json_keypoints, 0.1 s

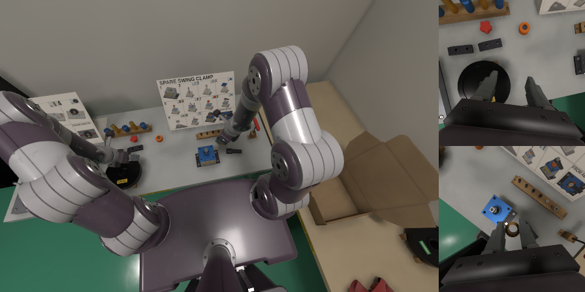R 386 -98 201, 27 28 -92, 73 -69 1, 31. L 396 338 165, 36 -14 -92, -35 -94 0, 60. Base. Camera 4 -12 882, 45 -9 -89, -20 -98 0
{"right": {"points": [353.6, -132.0, 311.9, 367.7, -81.0, 201.3, 404.9, -116.0, 201.6]}, "left": {"points": [353.7, 354.1, 276.2, 382.4, 300.3, 165.3, 410.5, 375.3, 165.1]}, "base": [0.0, 0.0, 0.000]}

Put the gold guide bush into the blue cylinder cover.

{"right": {"points": [355.6, -87.7, 305.0, 367.8, -35.4, 195.8, 401.4, -59.0, 195.9]}, "left": {"points": [353.9, 354.4, 276.0, 382.5, 300.4, 165.3, 410.6, 375.3, 164.9]}, "base": [0.0, -0.2, 0.000]}
